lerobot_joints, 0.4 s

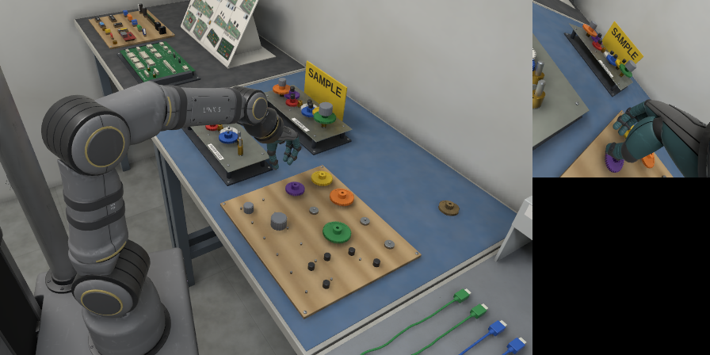R joints 18 -2 52 113 -9 32 17, 421 244 64, 0 0 -100, 91 41 0, 22, tips 12 22 105, 20 57 106, 6 57 106. Torso joints 362. Base. Camera 179 -505 669, 20 74 -64, 97 -25 1
{"j1.pos": 17.9, "j2.pos": -1.9, "j3.pos": 51.9, "j4.pos": 113.2, "j5.pos": -8.8, "j6.pos": 31.8, "j7.pos": 16.5, "grip.pos": 27, "thumb_x.pos": 12.4, "thumb_y.pos": 22.5, "thumb_z.pos": 104.9, "index_x.pos": 20.2, "index_y.pos": 56.8, "index_z.pos": 105.7, "middle_x.pos": 6.1, "middle_y.pos": 57.0, "middle_z.pos": 105.9, "t1.pos": 362.1, "forward.pos": 0.0, "left.pos": 0.0, "turn_left.pos": 0.0}

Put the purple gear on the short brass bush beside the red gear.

{"j1.pos": 20.3, "j2.pos": 0.8, "j3.pos": 47.2, "j4.pos": 115.6, "j5.pos": -0.5, "j6.pos": 26.9, "j7.pos": 0.0, "grip.pos": 27, "thumb_x.pos": 12.5, "thumb_y.pos": 21.8, "thumb_z.pos": 105.0, "index_x.pos": 20.2, "index_y.pos": 56.9, "index_z.pos": 105.7, "middle_x.pos": 6.1, "middle_y.pos": 57.0, "middle_z.pos": 105.9, "t1.pos": 362.1, "forward.pos": 0.0, "left.pos": -0.2, "turn_left.pos": 0.0}
